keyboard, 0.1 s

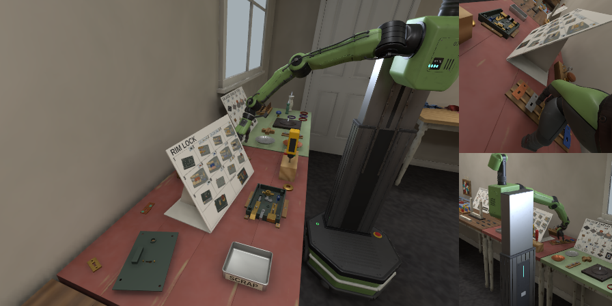R 86 491 1077, -2 99 17, -58 12 -80, 48, tips 15 4 124, 15 90 126, 7 43 74, -10 40 66. Base. Camera 550, 2 45 89, 100 -3 0

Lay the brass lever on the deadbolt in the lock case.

> a10 i1 j2
